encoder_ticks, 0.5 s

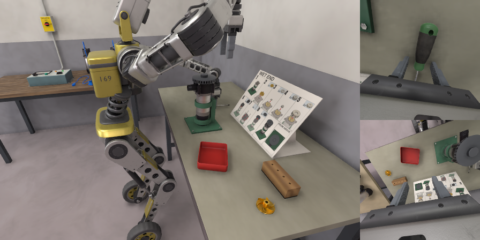R joints 138 55 -102 100 -57 112 -122, 364 -269 426, -1 0 -100, 17 99 0, 60. L joints 76 19 -96 61 83 -74 -145, 541 125 17, 0 0 -100, 15 99 0, 56. Torso joints 369. Base. Camera -27 -910 565, 27 83 -49, 95 -32 -2
3618,2674,884,3189,1395,3322,665,60,2908,2265,950,2744,2994,1207,399,56,369,0,0,2048

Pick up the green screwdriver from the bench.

3617,2674,884,3189,1395,3322,665,60,2906,2268,952,2746,2992,1212,403,16,369,0,0,2048
